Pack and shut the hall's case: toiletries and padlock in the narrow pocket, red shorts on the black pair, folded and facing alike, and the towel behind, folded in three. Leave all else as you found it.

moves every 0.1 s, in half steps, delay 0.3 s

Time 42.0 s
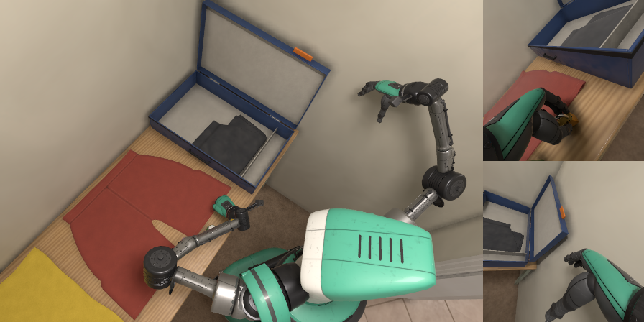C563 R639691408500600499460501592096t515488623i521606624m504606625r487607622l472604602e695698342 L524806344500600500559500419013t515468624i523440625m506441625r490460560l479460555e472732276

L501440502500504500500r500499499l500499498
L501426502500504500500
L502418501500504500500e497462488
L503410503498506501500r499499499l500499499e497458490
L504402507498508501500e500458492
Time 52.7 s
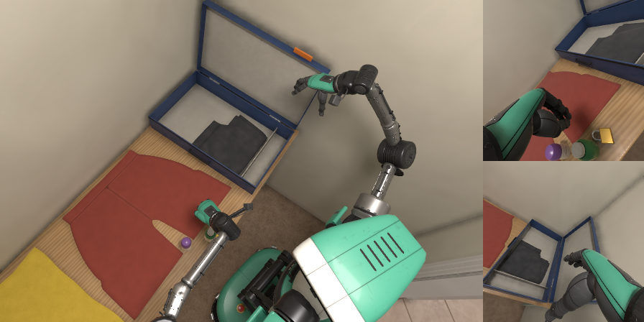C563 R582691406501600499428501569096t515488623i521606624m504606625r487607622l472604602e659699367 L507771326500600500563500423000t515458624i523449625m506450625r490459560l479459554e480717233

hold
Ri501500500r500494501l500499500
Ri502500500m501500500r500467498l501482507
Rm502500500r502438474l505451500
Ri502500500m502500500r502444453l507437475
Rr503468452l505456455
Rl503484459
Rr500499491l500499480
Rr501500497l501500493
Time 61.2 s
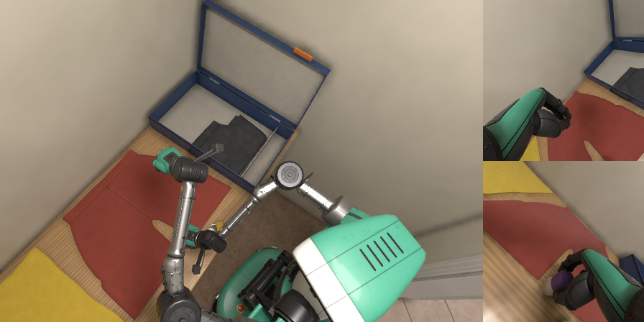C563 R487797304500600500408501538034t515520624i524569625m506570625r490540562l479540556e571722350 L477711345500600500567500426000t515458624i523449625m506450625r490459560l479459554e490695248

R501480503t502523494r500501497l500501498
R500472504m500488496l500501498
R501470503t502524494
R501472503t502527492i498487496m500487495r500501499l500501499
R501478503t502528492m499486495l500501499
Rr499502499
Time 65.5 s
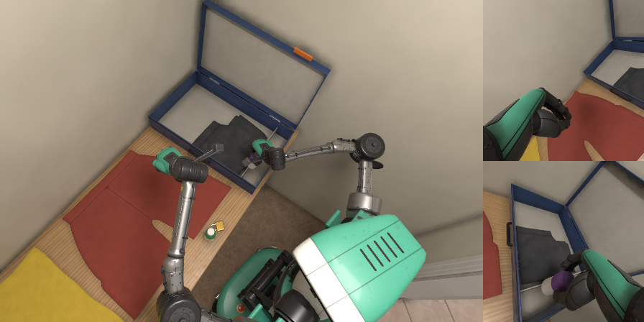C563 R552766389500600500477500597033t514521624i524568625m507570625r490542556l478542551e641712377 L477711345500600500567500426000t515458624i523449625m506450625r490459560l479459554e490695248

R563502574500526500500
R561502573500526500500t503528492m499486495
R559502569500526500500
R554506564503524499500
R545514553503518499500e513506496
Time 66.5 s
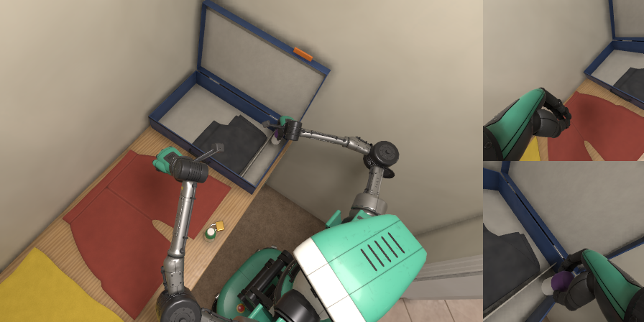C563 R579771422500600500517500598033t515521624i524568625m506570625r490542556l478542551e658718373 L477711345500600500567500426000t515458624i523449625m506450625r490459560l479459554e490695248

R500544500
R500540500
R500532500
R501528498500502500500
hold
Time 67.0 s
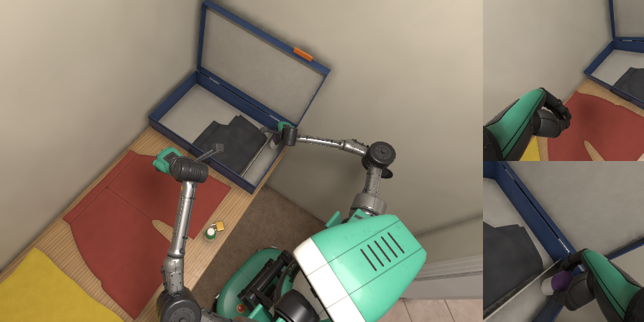C563 R580783423500600500518500598033t515521624i524568625m506570625r490542556l478542551e657721373 L477711345500600500567500426000t515458624i523449625m506450625r490459560l479459554e490695248

R501504498t504528492
hold
hold
hold
hold
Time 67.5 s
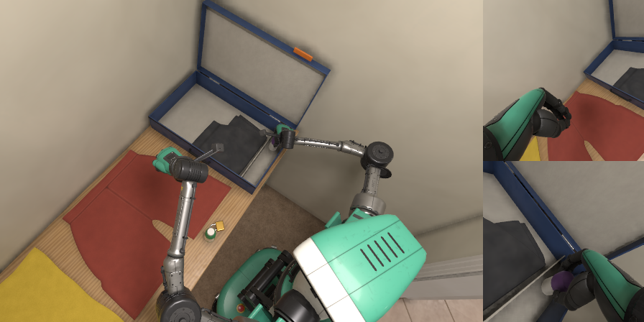C563 R580788423500600500519500598033t515521624i524568625m506570625r490542556l478542551e656722374 L477711345500600500567500426000t515458624i523449625m506450625r490459560l479459554e490695248

R500506500
R500512500
R498518499
R497518501
R497520501
R500520500
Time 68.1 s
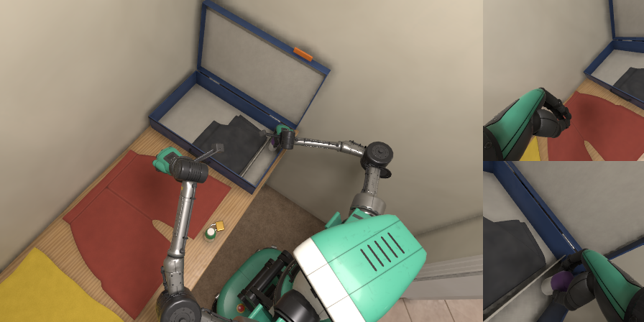C563 R580789423500600500519500598033t516521624i524568625m506569625r490542556l478542551e656722374 L477711345500600500567500426000t515458624i523449625m506450625r490459560l479459554e490695248

R500518500
R500512500
R500506500
R500502500
Rt501528492
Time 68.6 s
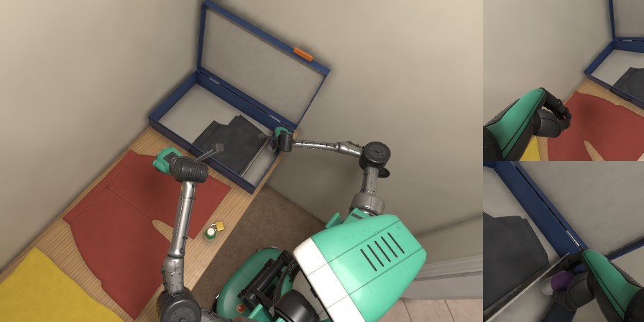C563 R580795423500600500519500598033t516521624i524568625m506569625r490542556l478542551e655723375 L477711345500600500567500426000t515458624i523449625m506450625r490459560l479459554e490695248

hold
Rt501522495i499490498m500490497
Rt501507499i499497499m500496499
Rt501499500i500501500m500501500
Rt500499500i500501500m500501500
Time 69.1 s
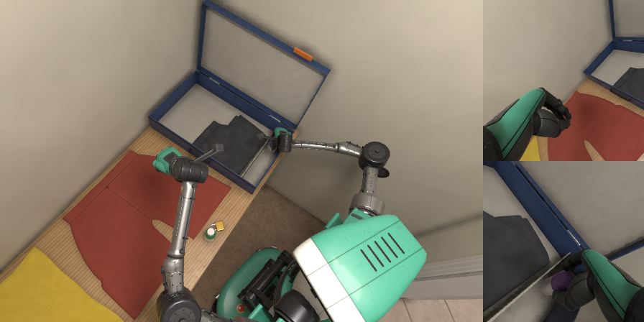C563 R579795423500600500519500598033t516521624i524568625m506569625r490542556l478542551e654724375 L477711345500600500567500426000t515458624i523449625m506450625r490459560l479459554e490695248

Rt500498500i500502500m500502500
Rt500498500i500502500m500502500
Rt500495500i500506500m500506500r500499501l500499501
Rt500493500i500510500m500509500r501497503l500500503
Rt499495500r500498506l500499504
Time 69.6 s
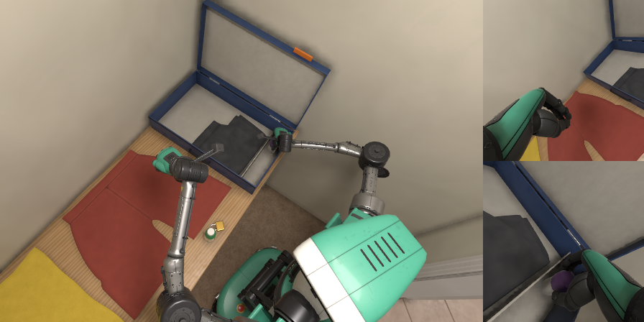C563 R580796423500600500519500598038t516518624i524570625m506572625r490542556l478542551e654724375 L477711345500600500567500426000t515458624i523449625m506450625r490459560l479459554e490695248

Rl501497504
Rr500500503l501498504
Rr500500502l501499504
Rr500500502
Rt500501500r500500502
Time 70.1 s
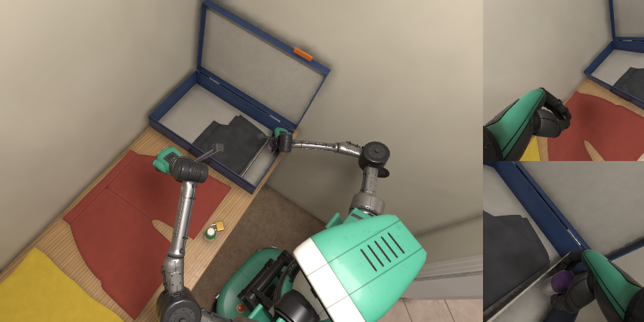C563 R580796423500600500519500598054t515512624i524581625m506581625r490540561l478540555e654724375 L477711345500600500567500426000t515458624i523449625m506450625r490459560l479459554e490695248

Rr500500502l500500501
Rr500500502
hold
R500496500
R501482498e503490499
R501464498e506486497
R499450497
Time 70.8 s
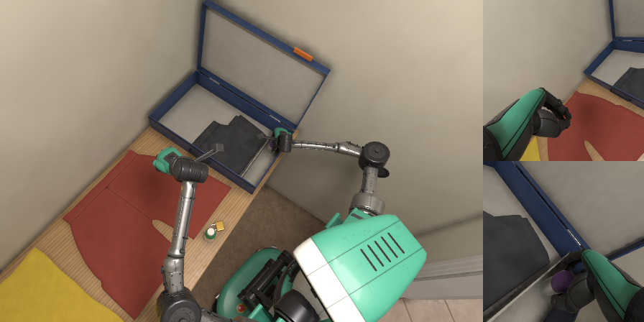C563 R580796423500600500519500598054t515512624i524581625m506581625r490540566l478539559e654724375 L477711345500600500567500426000t515458624i523449625m506450625r490459560l479459554e490695248

R499438497
R501430498 L501502498
R499420497500498500500
R491422486500496500500
R483430473500492500500
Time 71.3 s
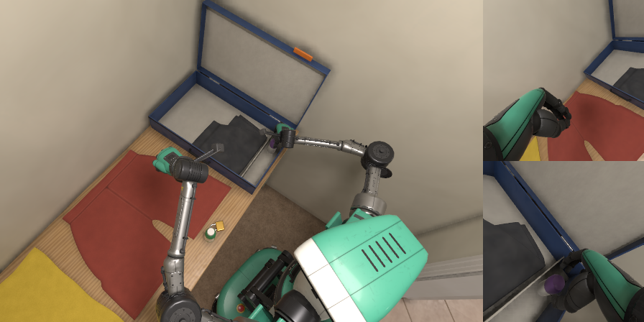C563 R579784423500600500518500598054t515512624i524581625m506581625r490540566l478539559e656721374 L477711345500600500567500426000t515458624i523449625m506450625r490459560l479459554e490695248

R464452447500484500500
R450476427500478500500e485482503 Le501500498
R442490413500474500500
R441494410501472498500
R437496409498470499500
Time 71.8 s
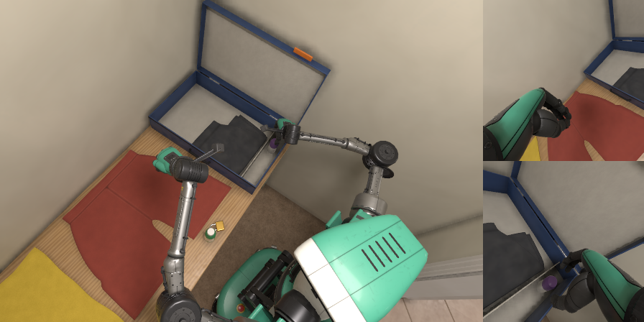C563 R574768415500600500510500599054t515512624i524581625m506581625r490540566l478539559e657718373 L477711345500600500567500426000t515458624i523449625m506450625r490459560l479459554e490695248

R439498409498470499500
R439496409500472500500e457480509
R439496409500472500500e451476508
R439496409498472499500e444476507
R439498409498472499500e440484507
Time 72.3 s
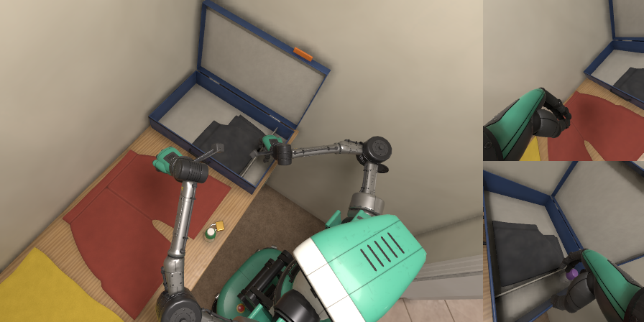C563 R559767392500600501485499599054t515512624i524581625m506581625r490540566l478539559e649715376 L477711345500600500567500426000t515458624i523449625m506450625r490459560l479459554e490695248

R439496409499472502500e436482502
R440498408499472502500e435480500
R442502409500472500500
R442506409500472500500
R443510407498474499500
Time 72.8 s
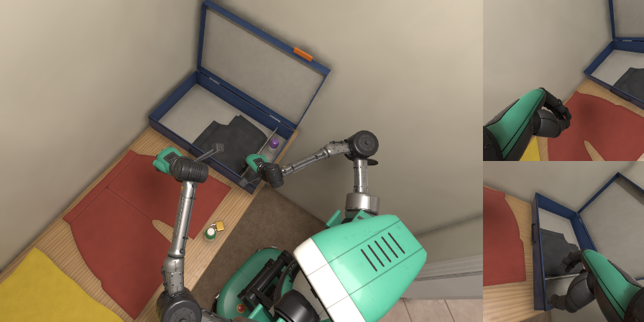C563 R543766368500600500461500592054t515512624i524581625m506581625r490540566l478539559e634709377 L477711345500600500567500426000t515458624i523449625m506450625r490459560l479459554e490694248

R444512408497476501500e421490483
R446514409499476502500
R447514411499476502500
R451512416500478500500
R455512422500480500500e432498471
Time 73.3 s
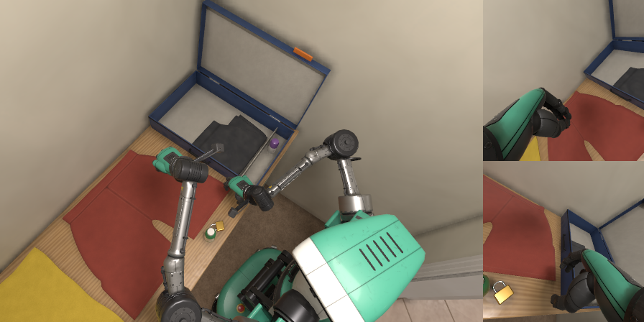C563 R528769345501600500441500581054t515512624i524581625m506581625r490540566l478539559e614706375 L477711345500600500567500426000t515458624i523449625m506450625r490459560l479459554e490695248

R461510432499482502500
R463508440499484502500
R469508448500486500500
R474506455500488500500
R478506464499490502500
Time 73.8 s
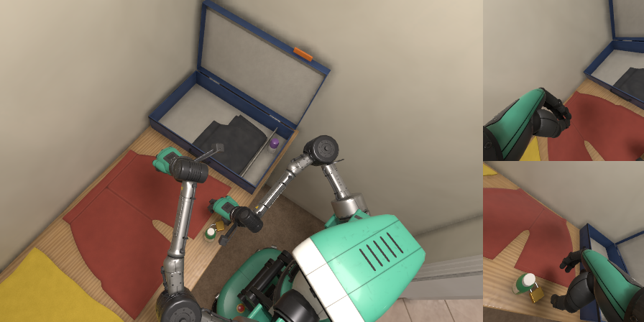C563 R516772324500600500427500568054t515512624i524581625m506581625r490540566l478539559e595706368 L477711344500600500567500426000t515458624i523449625m506450625r490459560l479459554e490695248

R484504471499492502500
R491502482
R497500492500498500500
hold
hold
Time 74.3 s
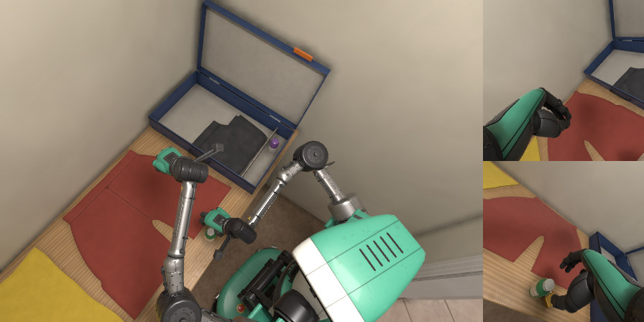C563 R510773314500600500421500561054t515512624i524581625m506581625r490540566l478539559e586708363 L477711345500600500567500426000t515458624i523449625m506450625r490459560l479459554e490695248

E499500
E486505
E462514
E430527
E398539
E370549
E350557
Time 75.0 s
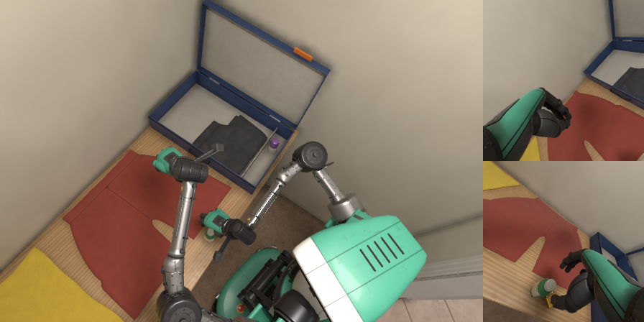C563 R510773314500600500421500561054t515512624i524581625m506581625r490540566l478539559e586708362 L477711345500600500567500426000t515458624i523449625m506450625r490459560l479459554e490695248

E339561
E337562
E346558
E364552
E390542
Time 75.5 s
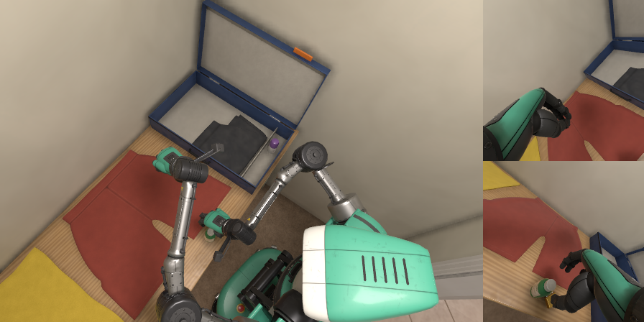C563 R510773314500600500421500561054t515512624i524581625m506581625r490540566l478539559e586708362 L477711345500600500567500426000t515458624i523449625m506450625r490459560l479459554e490695248

E423529
hold
hold
hold
hold
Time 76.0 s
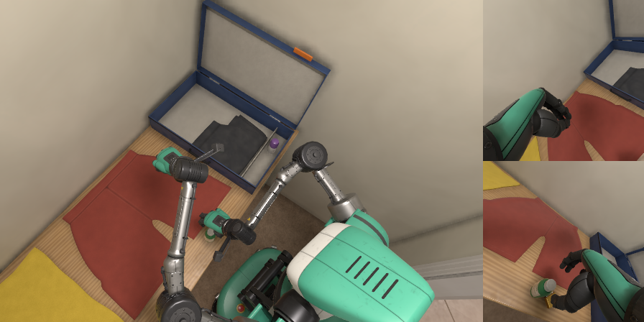C563 R510773314500600500421500561054t515512624i524581625m506581625r490540566l478539559e586708362 L477711345500600500567500426000t515458624i523449625m506450625r490459560l479459554e490695248

hold
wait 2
R500518500t500496500i500505500m500505500e497502498
R500538500t500494500i500506500m500506500e494508498
R500556500
R499562502
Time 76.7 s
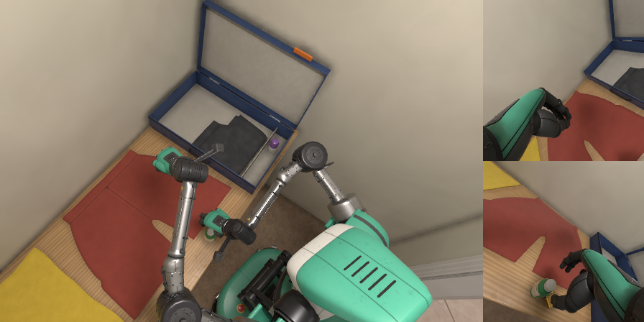C563 R510773314500600500421500561054t515512624i524581625m506581625r490540566l478539559e586708362 L477711345500600500567500426000t515458624i523449625m506450625r490459560l479459554e490695248

R497564501
R500564500
R501556498
R500542500e494520498
R500522500e495506497
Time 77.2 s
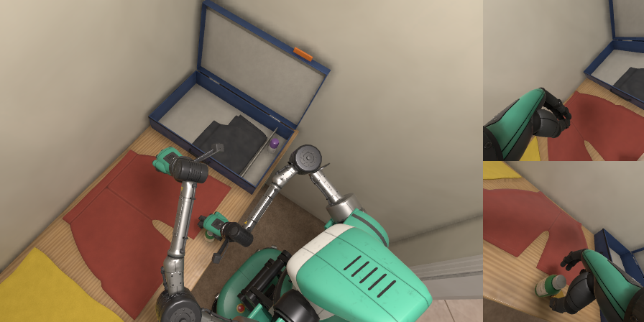C563 R510787314500600500421500561065t515507624i524587625m506587625r490540566l478539559e583714362 L477711345500600500567500426000t515458624i523449625m506450625r490459560l479459554e490695248

hold
hold
R500500500
R500500500t500503500i500497500m500497500
Rt500505500i500495500m500495500
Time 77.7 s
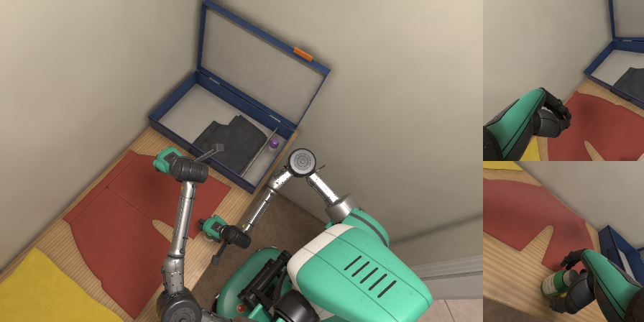C563 R510796314500600500421500561065t515507624i524587625m506587625r490540566l478539559e581718361 L477711345500600500567500426000t515458624i523449625m506450625r490459560l479459554e490695248

Rt500505500i500495500m500495500
Rt500505500i500495500m500495500
Rt500504500i500495500m500495500
Rt500504500i500495500m500495500
Rt500504500i500495500m500495500
Rt500504500i500495500m500495500
